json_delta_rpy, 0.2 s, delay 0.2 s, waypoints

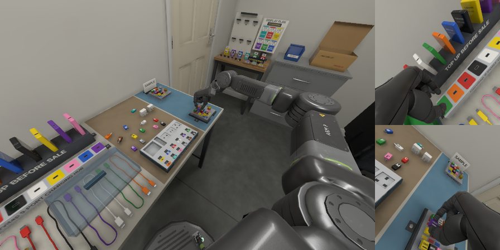R 577 -391 74, 0 1 -100, 89 46 0, 3, tips 16 34 124, 16 60 126, 6 44 67, -10 42 59, -22 41 53. L 363 461 123, 0 0 -100, -98 -20 0, 10, tips 15 -29 124, 16 -64 125, 6 -43 74, -10 -40 66, -21 -39 60. Base. Head -29 40. Camera 120 -41 510, 60 -37 -71, -47 -88 5

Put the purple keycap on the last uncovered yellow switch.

{"right": {"position": {"x": 0.6, "y": -10.2, "z": -17.7}, "rotation": {"roll": -0.2, "pitch": -0.1, "yaw": -0.4}, "grip": 0.01, "thumb": {"thumb_x": 0.8, "thumb_y": 6.2, "thumb_z": -1.7}, "index": {"index_x": 0.8, "index_y": -6.0, "index_z": -1.8}, "middle": {"middle_x": -0.1, "middle_y": 0.0, "middle_z": -0.2}, "ring": {"ring_x": -0.2, "ring_y": 0.3, "ring_z": -0.2}, "little": {"little_x": 0.5, "little_y": -0.1, "little_z": -0.2}}, "left": {"position": {"x": 0.5, "y": 0.8, "z": -0.8}, "rotation": {"roll": 0.1, "pitch": -0.4, "yaw": -0.3}, "thumb": {"thumb_x": 0.2, "thumb_y": -0.4, "thumb_z": 0.0}, "index": {"index_x": -0.1, "index_y": 0.2, "index_z": -0.1}, "middle": {"middle_x": 0.0, "middle_y": 0.1, "middle_z": 0.0}, "ring": {"ring_x": 0.0, "ring_y": -0.1, "ring_z": -0.1}, "little": {"little_x": 0.2, "little_y": 0.0, "little_z": 0.1}}, "base": {"forward": 0.2, "left": -0.3, "turn_left": 0.0}}
